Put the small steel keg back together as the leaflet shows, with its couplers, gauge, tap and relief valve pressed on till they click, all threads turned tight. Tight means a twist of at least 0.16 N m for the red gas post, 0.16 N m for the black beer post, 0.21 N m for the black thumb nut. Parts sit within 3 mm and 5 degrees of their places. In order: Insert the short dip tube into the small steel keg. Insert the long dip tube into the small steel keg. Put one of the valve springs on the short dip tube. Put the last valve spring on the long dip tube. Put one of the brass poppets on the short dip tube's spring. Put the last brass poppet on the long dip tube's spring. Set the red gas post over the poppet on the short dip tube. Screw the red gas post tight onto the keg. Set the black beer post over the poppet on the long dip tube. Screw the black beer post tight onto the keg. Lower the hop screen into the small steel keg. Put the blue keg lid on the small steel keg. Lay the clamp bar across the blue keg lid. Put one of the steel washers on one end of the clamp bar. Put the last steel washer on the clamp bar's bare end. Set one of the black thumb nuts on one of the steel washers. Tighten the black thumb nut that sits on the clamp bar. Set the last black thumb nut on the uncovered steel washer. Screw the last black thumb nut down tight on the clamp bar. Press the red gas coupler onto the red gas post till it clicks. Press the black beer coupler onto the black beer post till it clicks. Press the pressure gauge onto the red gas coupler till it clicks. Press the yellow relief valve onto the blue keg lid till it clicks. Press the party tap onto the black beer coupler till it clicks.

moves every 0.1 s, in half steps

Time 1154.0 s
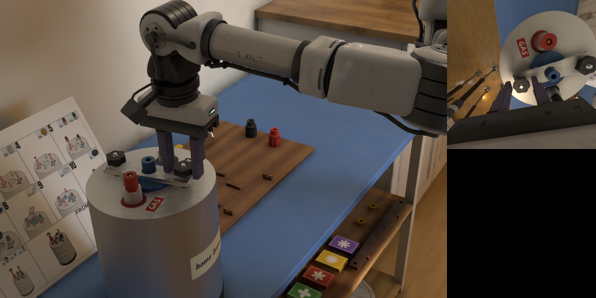C530 R479623444499600501406499535041e560572403

R500500500500390500500
R500500500500392500500
R500500500500392500500e502488502
R500500500500390500500
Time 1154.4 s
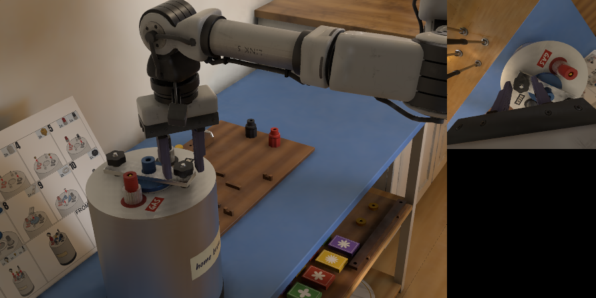C530 R479623445499600500409499459041e561568403

R500502500502390500500
R500500500502390500500
R500498500500390500500
R500500500500390498500
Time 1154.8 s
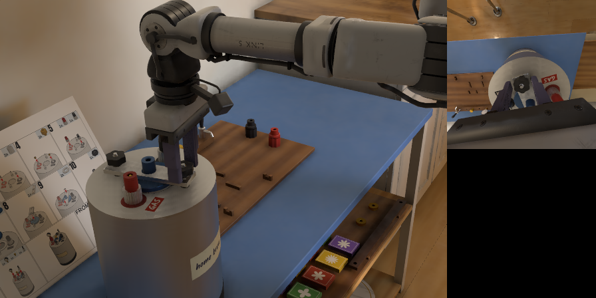C530 R479623445499600500465500406041e561564404

R500500500500390500500e503480506
R500500500500390500500e504490502
R500500500500392500500e500510496
R500500500502392500500e500510496
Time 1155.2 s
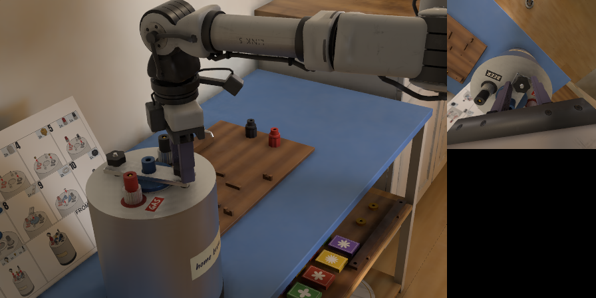C530 R479623445499600501541501409041e562562405

R500500500502390500500
R500500498500390498500e498502500
R500500500500390498500e498502500
R500502500500398498500
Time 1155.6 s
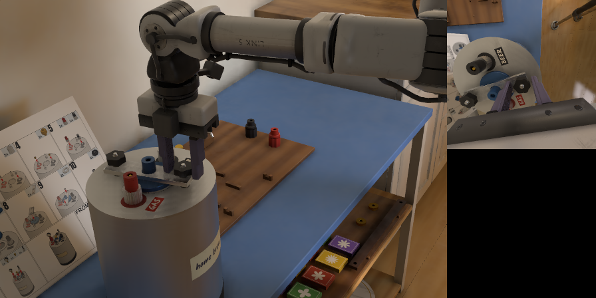C530 R479623445499600501593501464041e562562405

R500498500500434500500
R500498500500474500500
hold
R500500500500500500500
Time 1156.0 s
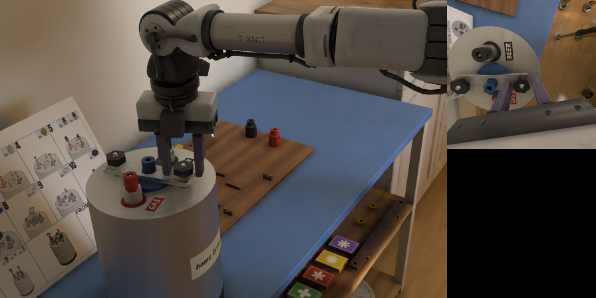C530 R479623444499600501599501484041e562560406

hold
R500500500500500500460
hold
hold
hold
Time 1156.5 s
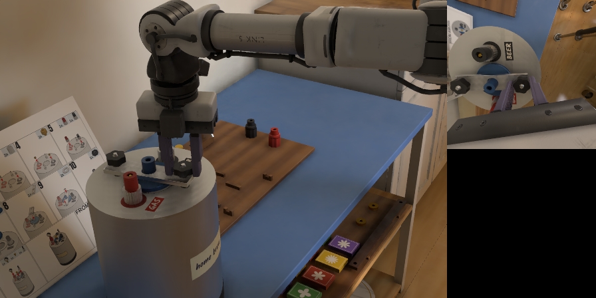C530 R479623444499600501599501484030e562560406

hold
hold
R500500500500508500500
R500500500500542502500
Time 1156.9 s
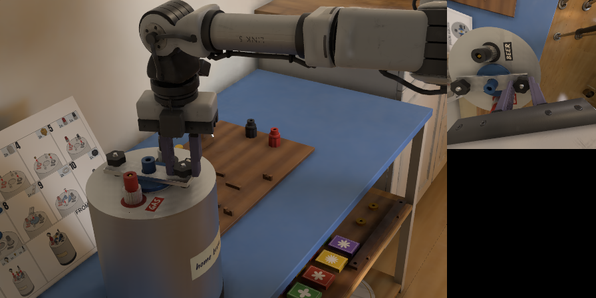C530 R479623444499600501598501479030e562560406

R500500500500580502500
R500500500500602502500e497534490
R500500500500606502500
R500500500500606502500
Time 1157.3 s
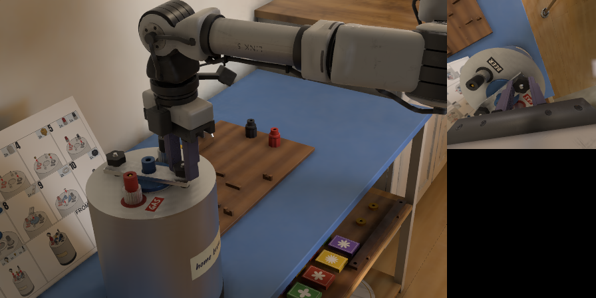C530 R479623444500600501560501420030e561565404

R500500500500606502500
R500500500500606502500
R500500500500606502500
R500500502502606502500
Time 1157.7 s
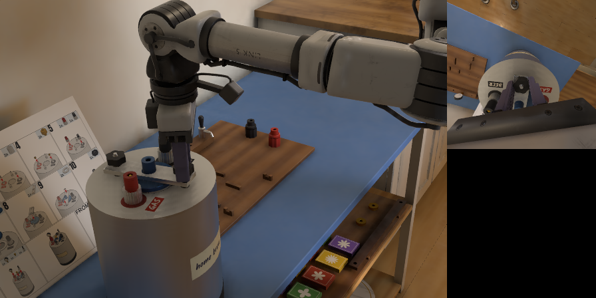C530 R479623444500600500489500401030e560570403

R500500502502608502500
R500500502502608502500
R500500502502606502500
R500500502502606502500
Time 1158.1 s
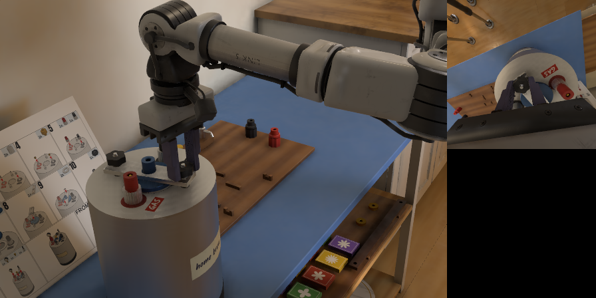C530 R479623444500600500423500436030e559574403

R500500502502606502500
R500500502502606502500
R500500502502606500500
R500500502502608500500
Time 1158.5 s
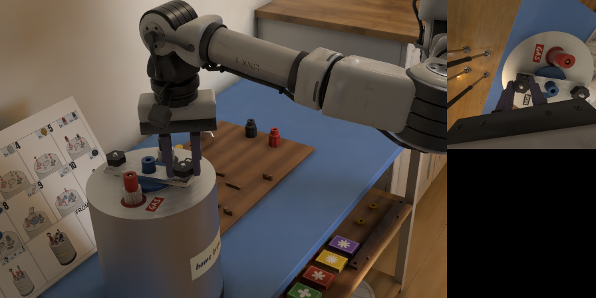C530 R479623444499600500400499506030e559578402

R500500502502604500500
R500500502502586500500
R500500502502566500500
R500500502502554500500
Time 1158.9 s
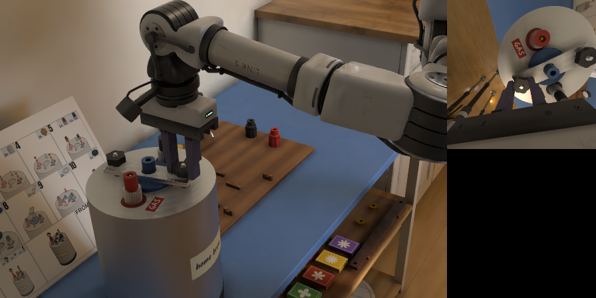C530 R479623444499600500419499559030e558580402

R500500502502552500500e504482500
R500500502502552500500
R500500502502550500500
R500500502500538500500
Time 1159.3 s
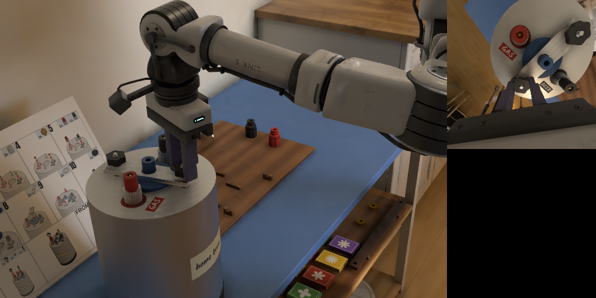C530 R479623444499600500444499583030e559579402

R500500502500528500500
R500500500500496500500
hold
hold
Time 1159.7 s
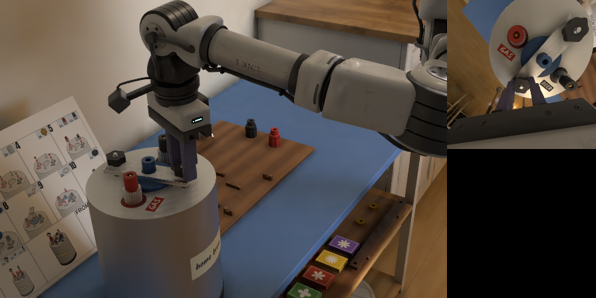C530 R479623444499600500446499584030e559579402

hold
hold
R500500500500498500517
hold
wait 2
